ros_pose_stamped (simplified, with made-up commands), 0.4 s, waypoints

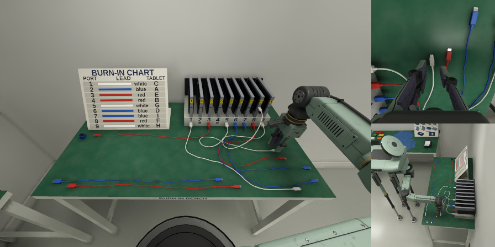R 635 -394 848, 0 0 -100, -100 2 0, 29. Base. Head 0 43. Camera 238 0 1353, 73 0 -69, 0 -100 0
pose: {position: {x: 0.6355, y: -0.3937, z: 0.8484}, orientation: {x: -0.700, y: 0.714, z: 0.003, w: 0.000}}
gripper: {position: 0.0289}
base: {forward: 0.0000, left: 0.0000, turn_left: 0.000}
head: {pan: 0.002, tilt: 0.759}

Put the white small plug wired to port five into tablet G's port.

pose: {position: {x: 0.6361, y: -0.3909, z: 0.8181}, orientation: {x: -0.726, y: 0.688, z: -0.002, w: 0.001}}
gripper: {position: 0.0189}
base: {forward: 0.0003, left: -0.0001, turn_left: 0.000}
